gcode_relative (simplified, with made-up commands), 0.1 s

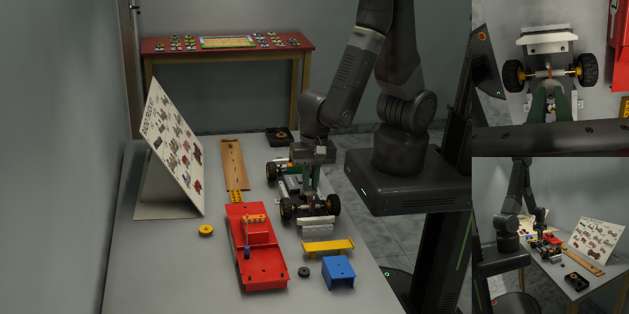R 336 87 101, 0 0 -100, 100 0 0, 11. Base. Camera 673 1165 776, -11 -88 -47, -99 13 0

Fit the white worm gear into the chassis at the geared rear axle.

G91 G1 X0.5 Y-0.1 Z-2.2 A0.0 B0.0 C0.0 S7.6
